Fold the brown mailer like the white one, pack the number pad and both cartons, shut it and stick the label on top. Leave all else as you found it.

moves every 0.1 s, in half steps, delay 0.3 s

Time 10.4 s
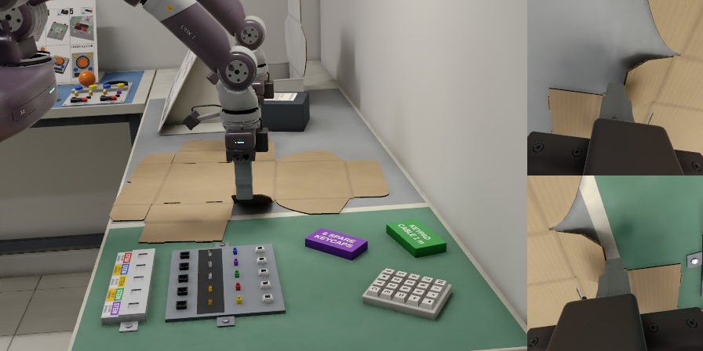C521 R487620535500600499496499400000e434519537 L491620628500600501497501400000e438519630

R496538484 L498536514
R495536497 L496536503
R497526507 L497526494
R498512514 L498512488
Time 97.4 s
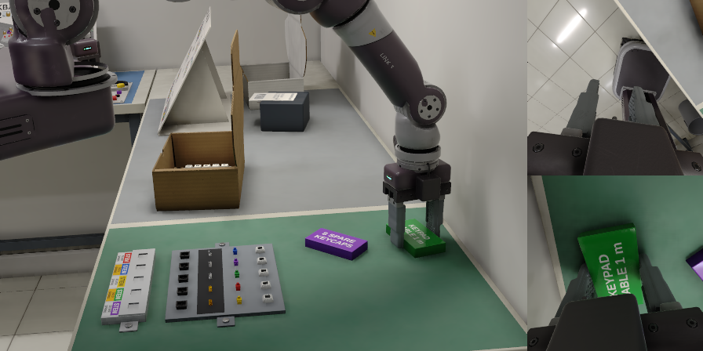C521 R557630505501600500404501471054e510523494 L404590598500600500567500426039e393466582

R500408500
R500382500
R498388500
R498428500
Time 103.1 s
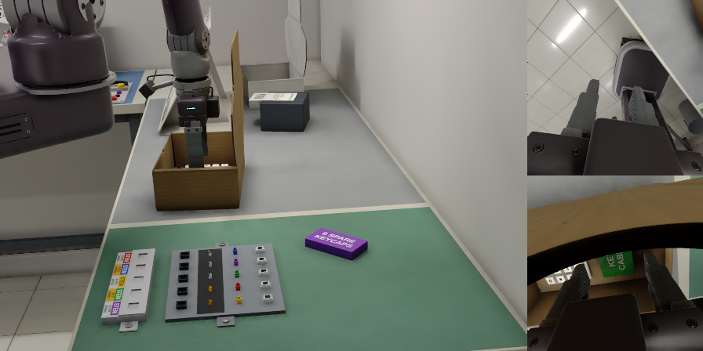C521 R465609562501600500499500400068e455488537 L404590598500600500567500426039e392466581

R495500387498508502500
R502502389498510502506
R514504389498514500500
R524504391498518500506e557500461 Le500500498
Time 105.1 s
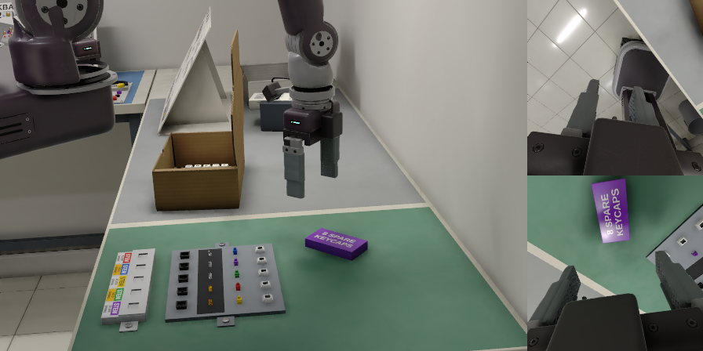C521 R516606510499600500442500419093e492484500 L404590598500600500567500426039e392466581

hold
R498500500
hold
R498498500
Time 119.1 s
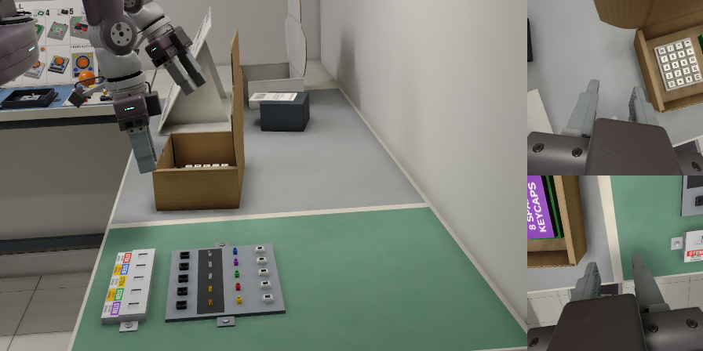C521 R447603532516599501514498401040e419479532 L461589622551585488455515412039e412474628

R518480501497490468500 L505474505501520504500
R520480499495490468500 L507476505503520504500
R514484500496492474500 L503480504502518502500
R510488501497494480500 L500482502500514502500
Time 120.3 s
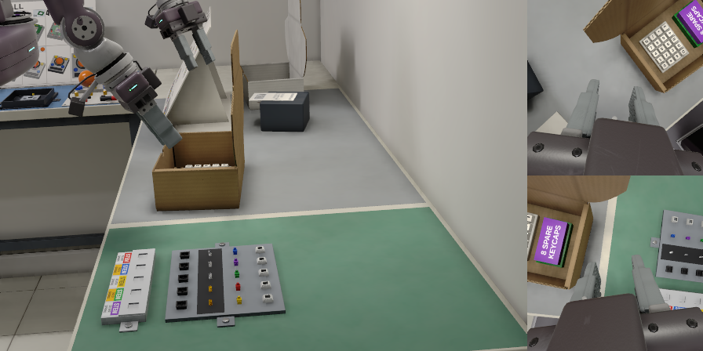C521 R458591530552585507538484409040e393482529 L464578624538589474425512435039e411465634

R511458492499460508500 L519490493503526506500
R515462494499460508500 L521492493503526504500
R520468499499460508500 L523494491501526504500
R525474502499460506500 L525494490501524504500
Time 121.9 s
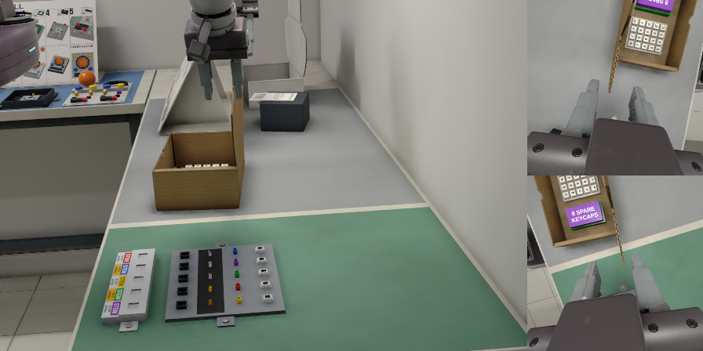C521 R482572534502593537600499497040e423480521 L485572618500593463400501501039e426480634

L498498500
hold
R503522508 L501522492
R505558523 L500558476
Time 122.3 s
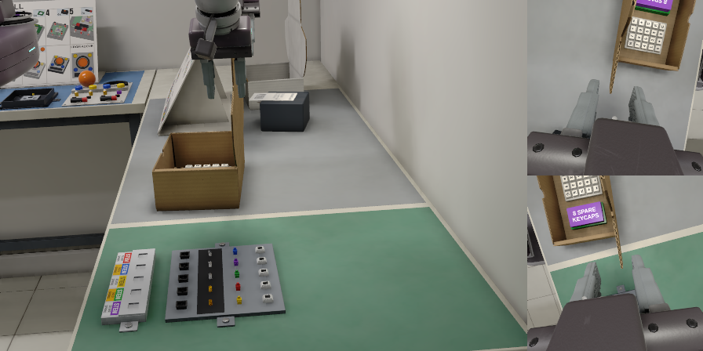C521 R482572534501593538600499498040e424481521 L484572618500593462400501502039e427480634

R507578533500500498500 L501580467
R506572529 L500574472
R503550520 L497550480500500498500
hold
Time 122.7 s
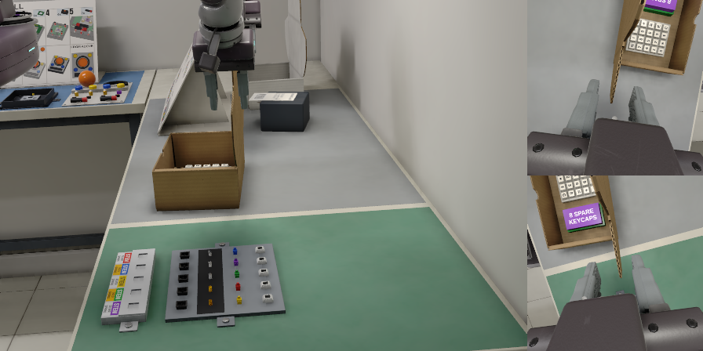C521 R483580537501593538600500498040e426485522 L485580615500593462400501502039e429484633

R496502503 L495502497
hold
R498498500500500500460 L498498500500500500461
hold
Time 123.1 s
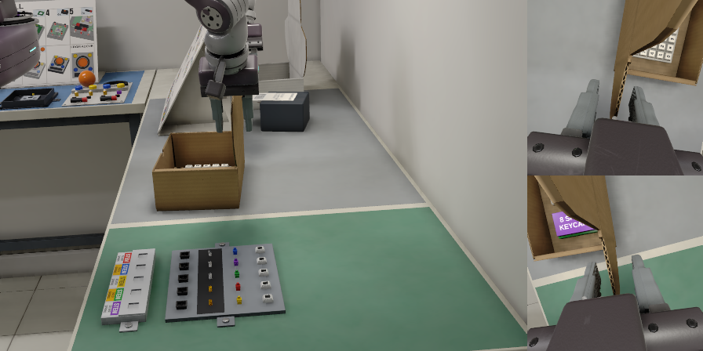C521 R484589540502593538600499498040e430491524 L485589612500593462400501502039e433490631

hold
hold
hold
hold
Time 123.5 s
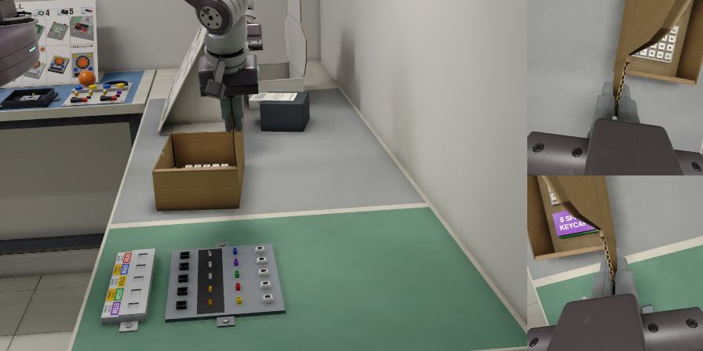C521 R484589540502593538600499498006e430491524 L485589612500593462400501502006e433490631

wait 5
R496498501500506498500 L496498499500494498500
R490498501501520496500 L491498497499480496500
R484500504501532494500 L485500496499468494500
R481500505501538494500 L481500497499464494500
R481500505501538496500 L481500497497462494500
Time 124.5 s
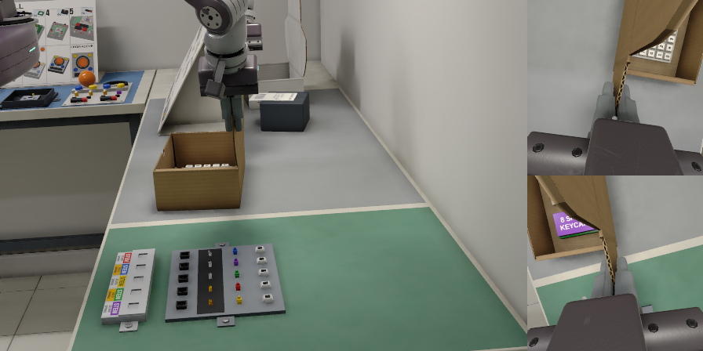C521 R484589540503593538600498497006e430491524 L485589612501593462400501500006e432490631

R483500507503538495500 L483500494497462496500
R485500506503538495500 L483500494497462496500
R485500508504538497500 L483500492497462496500
R485500508504538497500 L483500492497462496500
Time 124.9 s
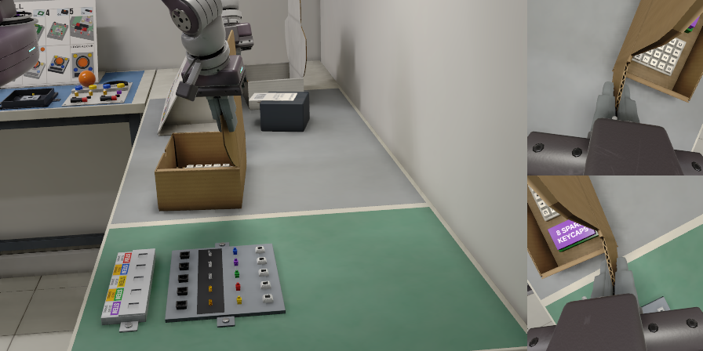C521 R481589540516592536596494472006e426484524 L482589611514592463403506476006e429483630

R483500509504538497500 L485500492497462496500
R483500509503538495500e492486517 L485500492497462496500
R485500510503538495500e495486519 L484502490497462496500
R485502510503536495500 L484502490495464497500e493494481
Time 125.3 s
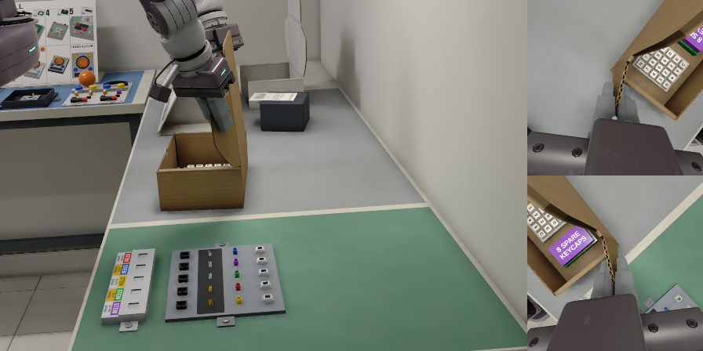C521 R479589541528590532585492447006e423480526 L480589610527590467413508450006e426479629

R485504510505536495500 L482504490495464497500
R485502510505538495500 L484502490495464495500
R485502510505538495500 L484502490495462495500
R485502510505536495500 L484502488495462495500
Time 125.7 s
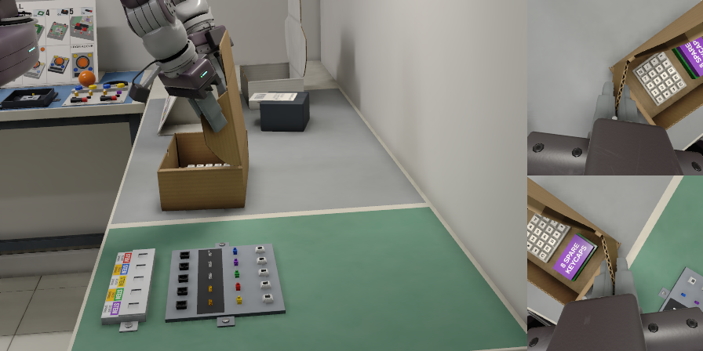C521 R476589543539588525567492426006e421477530 L477589609538588473430508429006e423477625

R486502512505536495500 L486504490493464495500
R490502512507536495500 L490502489493464495500
R490502512507538495500 L490502489493464495500
R490502512507538493500 L490502489493462495500
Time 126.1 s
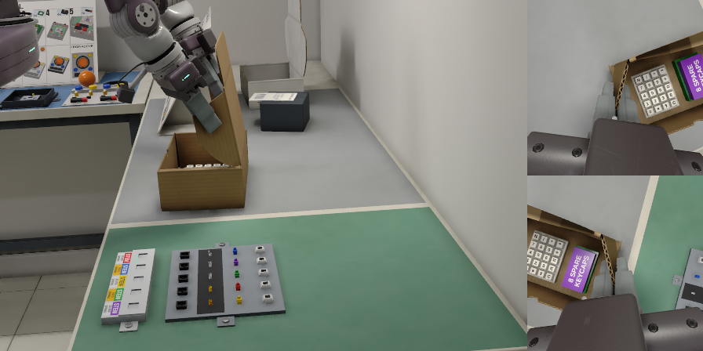C521 R474590545548586517544493411006e416478534 L475590607548586482453508412006e419477621

R490502512507538493500 L490502489491462493500
R492502511509536493500 L490502489491464493500
R494502511509536493500 L492502489491464493500
R491504507508532489500 L491504491492468489500
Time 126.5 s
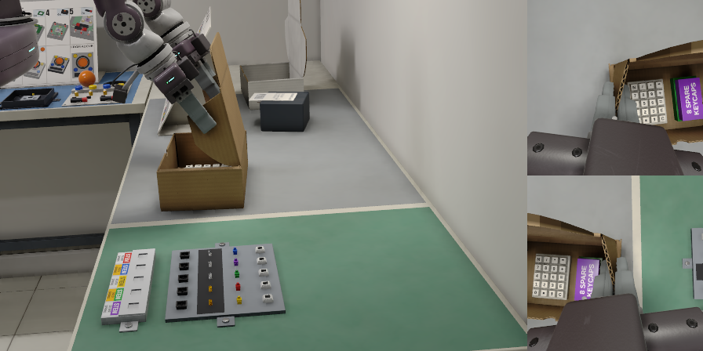C521 R472591547555583507518496402006e412480540 L473591605555583491478504403006e416478615

R484510504505520479500 L483510496495480479500
R478516501504508469500 L478518499495492468500
R476520500501502464500 L476520502497498464500
R475522498500502462500 L478522501498498462500
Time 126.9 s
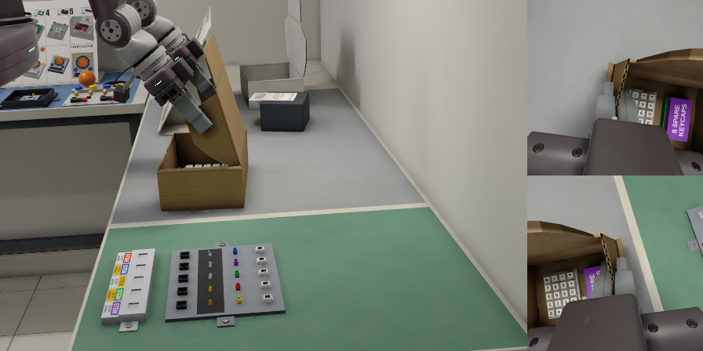C521 R471592550561580497493501400006e412481546 L472591603561580501503499400006e416480609

R478524499500502462500 L478524501498498462500
R480520499501500467500 L480522503497498468500
R486510500501500482500e495544509 L486512502497500480500e506542489
Re492516501 Le506518497
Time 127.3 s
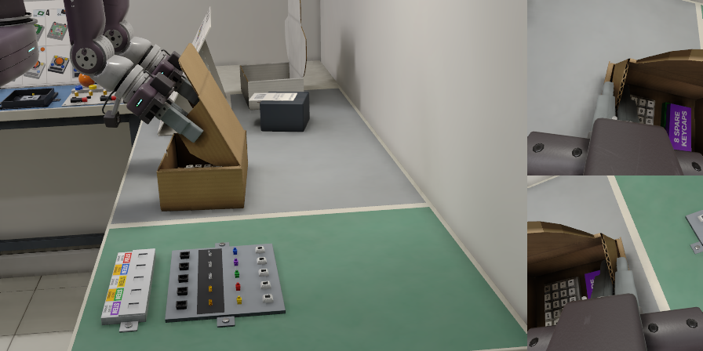C521 R467595550578562495491504400006e412492550 L468595602578563502505496400006e417491603

hold
R498498498
R500498498502502500518 L498500502
hold
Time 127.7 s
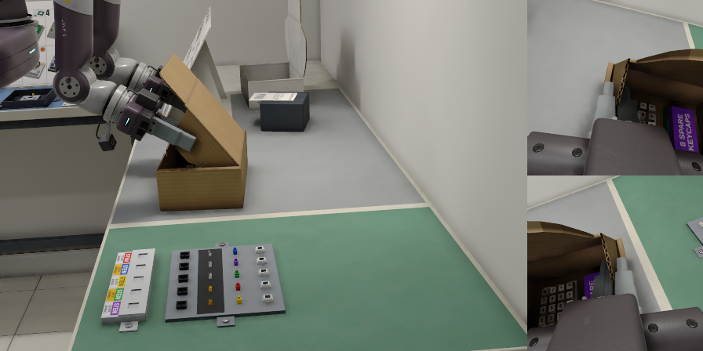C521 R465598550586550495492505400006e412501553 L465598602587550501504495400006e418501600

hold
hold
R486490500
R455466495500498502500 L498498498500500500500
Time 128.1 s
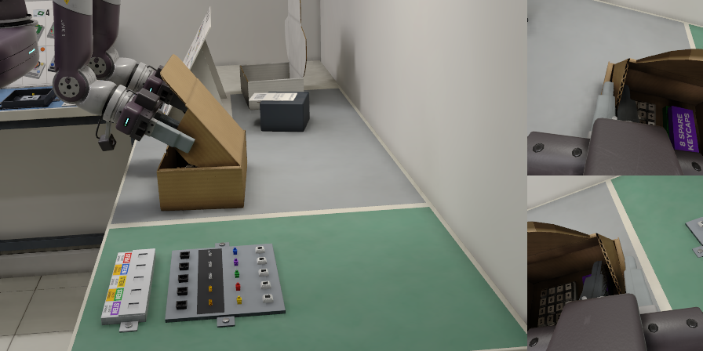C521 R465598550587550495491505401024e412501553 L465598603587550502505495400006e419501600

R440450481499496508500
R464460459497494521500
R497476442497492533500
R518484433496490539500
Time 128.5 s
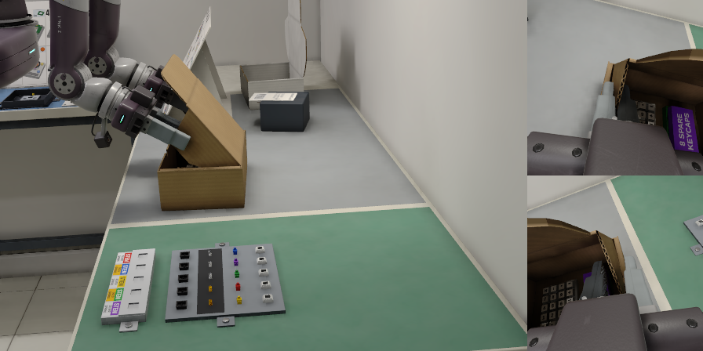C521 R461595549586550495491506401024e410498552 L465598603586550502505495400006e419501600

R527486437495486535497
R534488455493478523500
R539490474494470515500
R545494489495466509500
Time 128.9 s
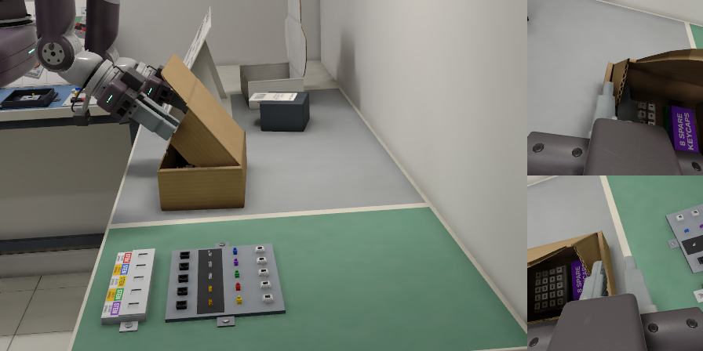C521 R458589539575567499496502400024e407483539 L465598603586550502505495400006e419501600

R550496497495462505497
R551498501494462503500
R551498501495460505497
R549498503497460505500
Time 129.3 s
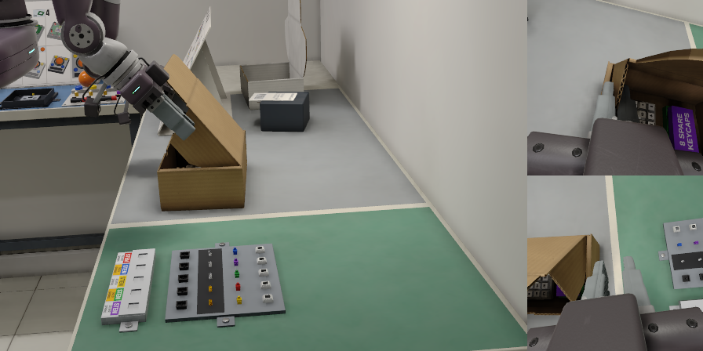C521 R466588532564576509516499401021e408478528 L465598603586550502505495400006e419501600

R546500507497460505500
R539502515495460505500
R532502522494460503496
R521504533494460503500
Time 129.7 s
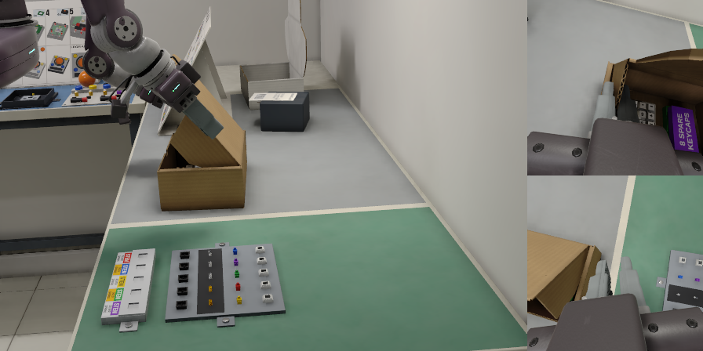C521 R478588532557579524543496410015e415480523 L465598603586551502505495400006e418501600

R512506543497460505500
R506508552497462505500
R500510557495462505497
R499508559495460505500
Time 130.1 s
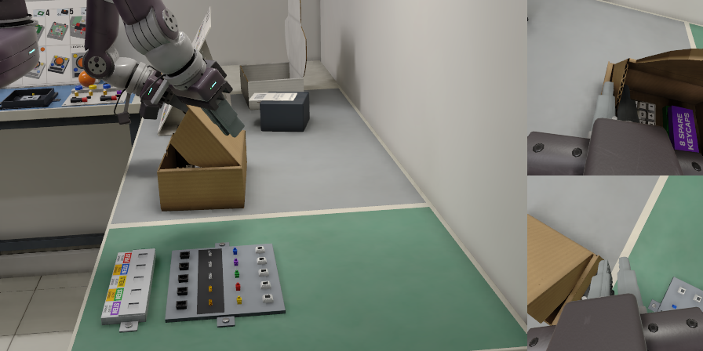C521 R485589536546581535566495425011e422483521 L465598603586551502505495400006e418501600

R499508559495460505500
R498510557497462505500
R498510557497462505500
R496510557496460503500
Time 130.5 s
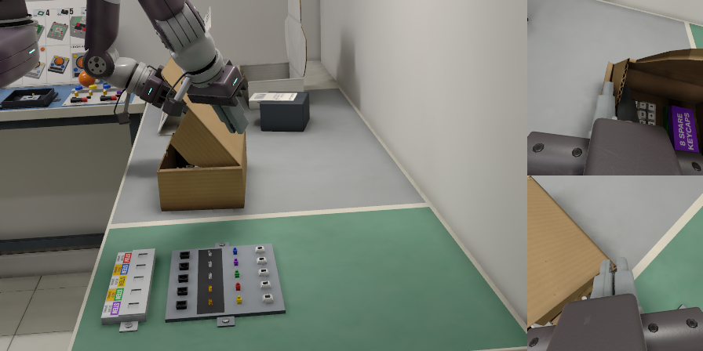C521 R486591547532584544585496447007e426487526 L465598603586551502505495400006e418501600

R496510557496460503493
R496508557497462505500
R491512550495466505500
R475522534496476503500
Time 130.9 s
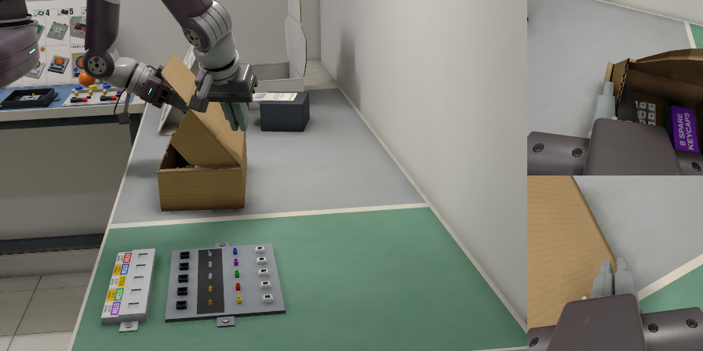C521 R486594559516587548596497473007e430493532 L465598603586551502505495400006e418501600

R468526519500488500500
R479514507500496500500
hold
R498498500500500500500
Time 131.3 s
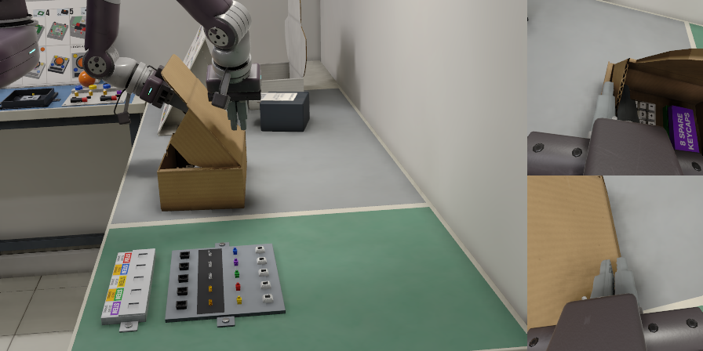C521 R484597569502588547600500497000e432499538 L465598603586551502505495400006e418501600

hold
hold
hold
L500498500498500498518
hold
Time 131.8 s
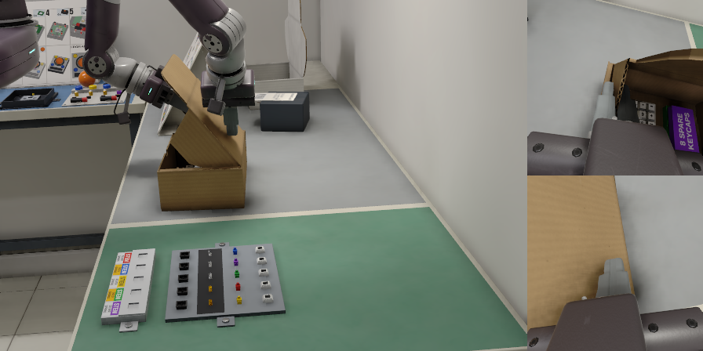C521 R482599570501588547600500499000e432500538 L465598603586551502505495400006e418501600

hold
hold
L484490502
L452466505
L439452513501500506500
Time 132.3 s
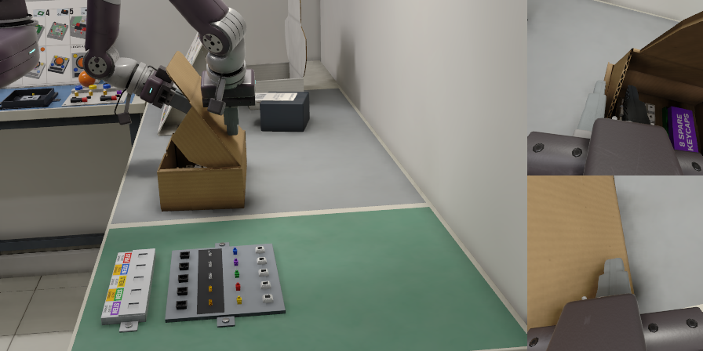C521 R482599570501588547600500498000e432500538 L466598603587550502505495400024e419501600

L462460532503504520500
R494502501500500498500 L493476552502508530500
R492508503499500496500 L512484565501508536500
R486516504501500494500 L513488563502508538497
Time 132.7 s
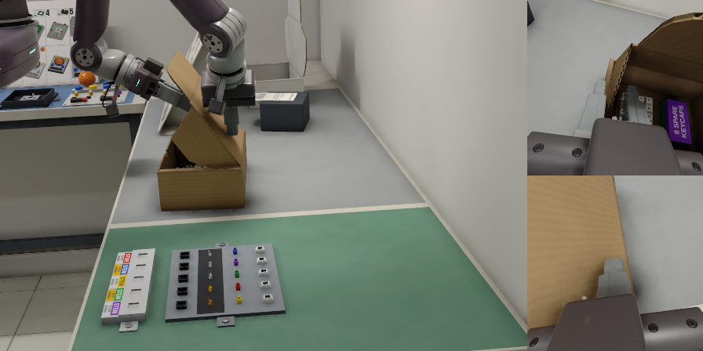C521 R482599570501588547600500498000e432500538 L458593604586551501505495400024e415495600

R480524503501500492500 L508490551502508538500
R482526501501500490500 L501498536502506538495
R486528500499500490500 L494506515502502538500
R490528501499500490500 L488514500502500538495
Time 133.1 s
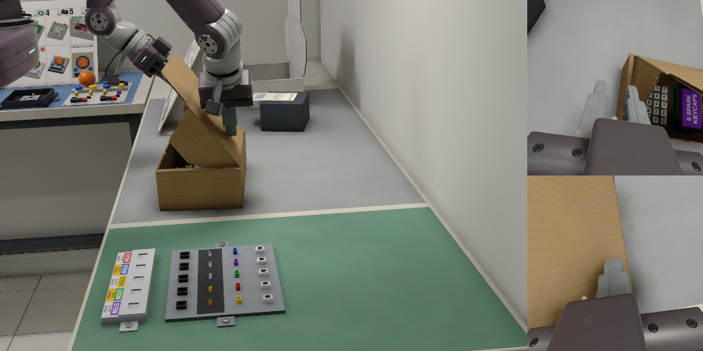C521 R481600570503588547600497499000e432499538 L459589615571570497500497400021e414480617

R494528501501500490500 L487516492502500538500
R496526501501500490500 L485516492502500540497
R498524498499500490500 L485516492504500540500
R500518498499500492500 L485516492504500538493
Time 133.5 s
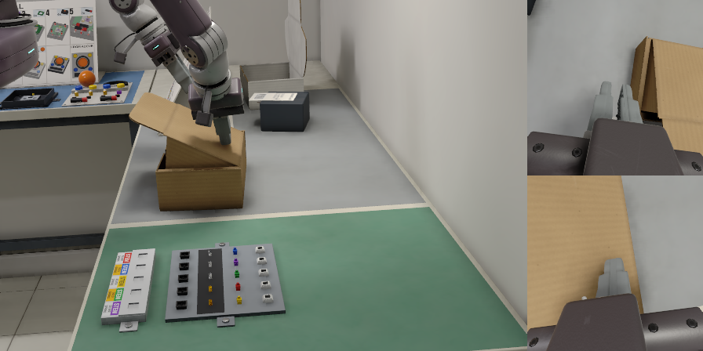C521 R478604570510588547599490498000e431499539 L458590620550587496498497400011e412473623

R500514498499500494500 L482514490504500538500
R500512498 L477514481503500534500
L465518455501500522500
L451524428502500512500
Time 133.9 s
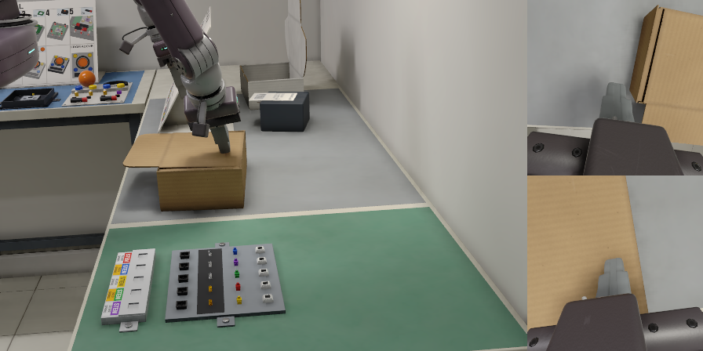C521 R478608570515587547599484499000e431501539 L455594618524597498498498400000e415474621

L443526413501500506500
L440526410501500504500
L440524408
L443524413498500502500
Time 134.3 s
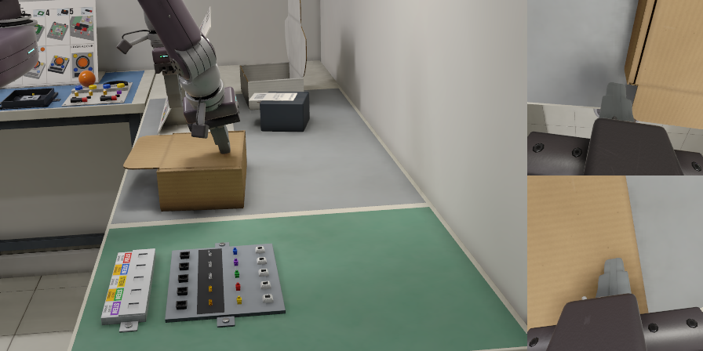C521 R478608570516587547598482499000e431501539 L448598610507600500499500400000e418477615

L450522424
L464516445498500502500
L479508471
hold
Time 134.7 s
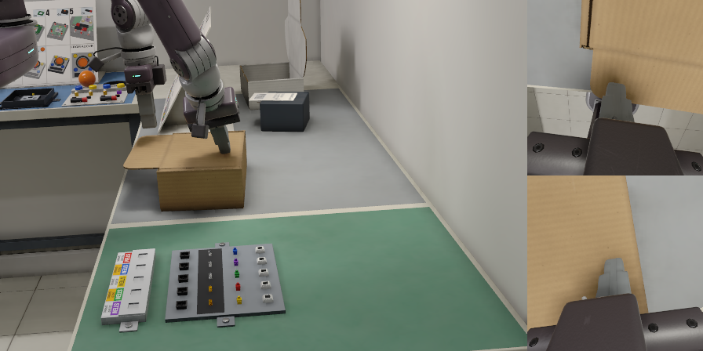C521 R478608570516586548598482499000e431501539 L436603592505600501499501400000e414480600

hold
hold
hold
hold
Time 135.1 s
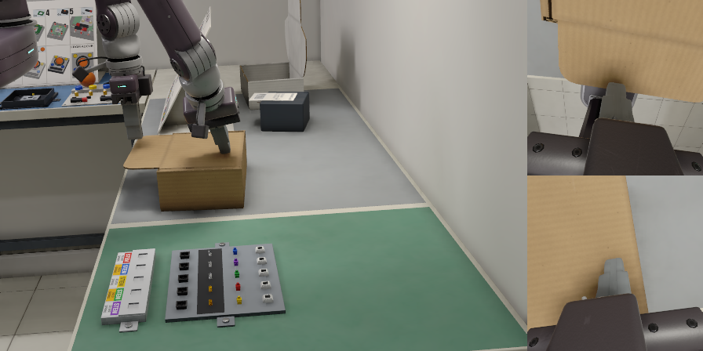C521 R478608570516586548598482499000e431501539 L431605584504600501499501400000e412482595

L502500498
hold
hold
hold
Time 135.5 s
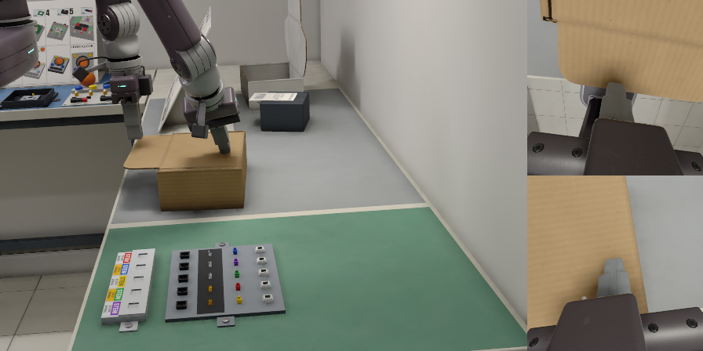C521 R478608570516586548598482499000e431501539 L431605584504600500499500400000e412482595

L498516498
L496534499
L496544499500498500500
L496546499
L496546499
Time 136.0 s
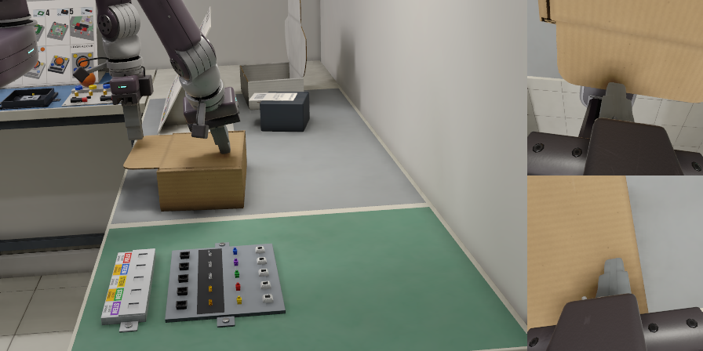C521 R478608570516586548598482499000e431501539 L431607584504600500499500400000e413483594

R502510498 L496550501
R502494498 L500550500
R507478503 L504548501
R528478522499500506500 L504530501
